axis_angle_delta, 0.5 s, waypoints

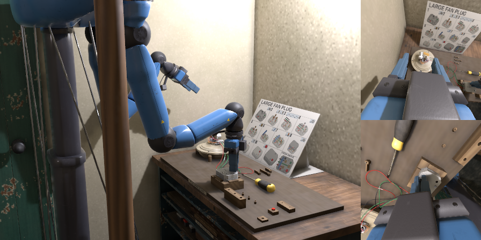R 484 -161 93, 0 0 -100, -77 -64 0, 6. L 513 250 348, 77 0 -64, 0 -100 0, 62. Base. Camera -318 -1448 638, 40 89 -23, 91 -41 -2

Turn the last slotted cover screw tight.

right position: 0.1 0.0 0.0; rotation: 0.00 -0.01 -1.00 64.6; gripper: 0.0
left position: 0.0 0.0 0.0
base: 0.0 0.0 0.0
